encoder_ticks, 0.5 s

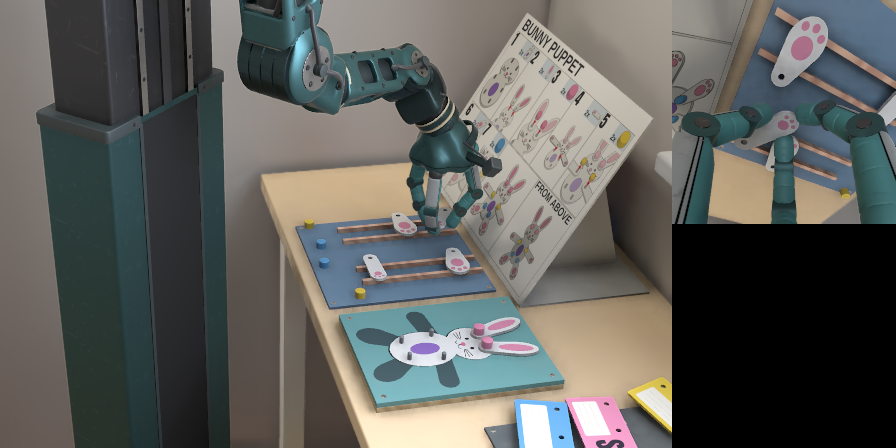R joints -84 -1 79 -34 -51 -122, 164 320 52, 0 0 -100, -76 -65 0, 24, tips 0 -20 152, 17 10 152, -18 10 153. Torso joints 835. Base. Camera 722 -1007 831, -42 77 -48, 87 49 3
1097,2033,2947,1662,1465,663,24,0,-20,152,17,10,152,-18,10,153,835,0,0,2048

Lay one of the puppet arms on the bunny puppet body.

1099,2017,2964,1581,1177,1063,9,0,-17,151,16,9,151,-14,7,151,835,0,0,2048
